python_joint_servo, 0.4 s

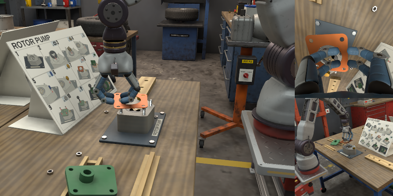R joints -12 22 115 -5 44 0, 776 87 103, 0 -6 -100, 96 27 -1, 16, tips 18 -17 130, 18 15 129, -18 16 130, -18 -16 130. Torso joints 344. Base. Camera 554 849 405, 16 -92 -34, -98 -18 1
arm.servo_j([-0.211, 0.388, 2.005, -0.082, 0.759, -0.004])
arm.gripper.move(0.016)
arm.move_thumb(0.018, -0.017, 0.130)
arm.move_index(0.018, 0.015, 0.129)
arm.move_middle(-0.018, 0.016, 0.130)
arm.move_ring(-0.018, -0.016, 0.130)
torso.move(0.344)
base.move(0.000, 0.000, 0.000)

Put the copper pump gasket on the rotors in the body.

arm.servo_j([-0.068, 0.375, 2.072, 0.002, 0.679, 0.068])
arm.gripper.move(0.002)
arm.move_thumb(0.018, -0.015, 0.129)
arm.move_index(0.018, 0.012, 0.128)
arm.move_middle(-0.018, 0.013, 0.128)
arm.move_ring(-0.018, -0.012, 0.128)
